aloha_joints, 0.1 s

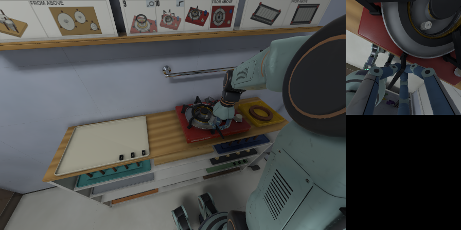R joints 30 1 115 8 56 66, 328 -178 116, -1 2 -100, -16 -99 -2, 4, tips 0 -13 146, 7 5 144, -6 5 145. Torso joints 151. Base. Head -23 45. Camera 58 179 584, 65 -27 -71, -39 -92 0
[0.516, 0.014, 2.001, 0.134, 0.976, 1.145, 0.02, 0.000, -0.013, 0.146, 0.007, 0.005, 0.144, -0.006, 0.005, 0.145, 0.151, 0.000, 0.000, 0.000, -0.395, 0.784]

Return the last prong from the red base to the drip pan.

[0.518, 0.002, 1.995, 0.131, 0.994, 1.147, 0.00, 0.000, 0.004, 0.137, -0.005, -0.007, 0.135, 0.005, -0.008, 0.136, 0.151, 0.000, 0.000, 0.000, -0.394, 0.784]
